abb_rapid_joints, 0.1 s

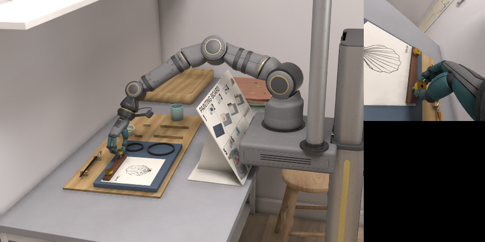R joints 11 65 37 66 -1 36 -63, 604 184 71, 0 0 -100, 44 90 0, 18, tips 13 24 104, 20 54 105, 5 55 105. Torso joints 584. Base. Camera -179 1725 885, 31 -87 -38, -95 -32 -4
MoveAbsJ [11.4,65.4,36.7,65.7,-0.6,35.5,-63.4], vmax, fine, tool0;
g_MoveTo 18.1;
Set_thumb [12.7,23.7,104.1];
Set_index [20.2,53.6,104.9];
Set_middle [4.7,55.3,104.6];
Set_torso [583.6];
Set_base [0.0,0.0,0.0];

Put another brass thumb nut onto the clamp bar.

MoveAbsJ [11.7,65.4,36.8,67.1,-0.6,34.4,-63.6], vmax, fine, tool0;
g_MoveTo 3.4;
Set_thumb [13.7,40.7,98.1];
Set_index [18.6,43.7,101.8];
Set_middle [4.6,47.4,101.7];
